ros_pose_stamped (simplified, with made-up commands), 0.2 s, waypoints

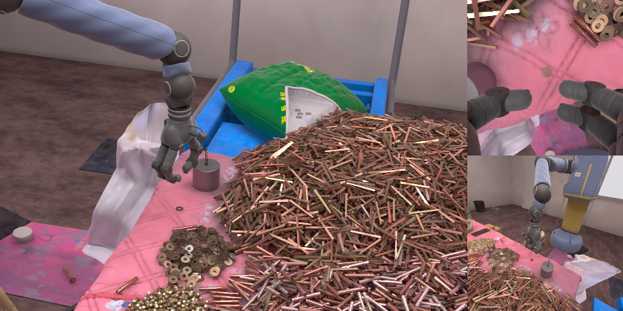R 974 -41 109, 0 0 -100, -41 -91 0, 29, tips 0 -27 159, 15 25 160, -15 25 160. Camera 1451 -1501 1023, -19 85 -48, 97 24 4
pose: {position: {x: 0.9736, y: -0.0408, z: 0.1091}, orientation: {x: -0.978, y: 0.209, z: 0.000, w: 0.002}}
gripper: {position: 0.0290}
thumb: {thumb_x: 0.0000, thumb_y: -0.0266, thumb_z: 0.1587}
index: {index_x: 0.0152, index_y: 0.0245, index_z: 0.1604}
middle: {middle_x: -0.0152, middle_y: 0.0252, middle_z: 0.1601}

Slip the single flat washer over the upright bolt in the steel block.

pose: {position: {x: 0.9733, y: -0.0435, z: 0.0782}, orientation: {x: -0.978, y: 0.209, z: -0.002, w: 0.001}}
gripper: {position: 0.0287}
thumb: {thumb_x: 0.0000, thumb_y: -0.0265, thumb_z: 0.1588}
index: {index_x: 0.0152, index_y: 0.0246, index_z: 0.1606}
middle: {middle_x: -0.0152, middle_y: 0.0252, middle_z: 0.1607}
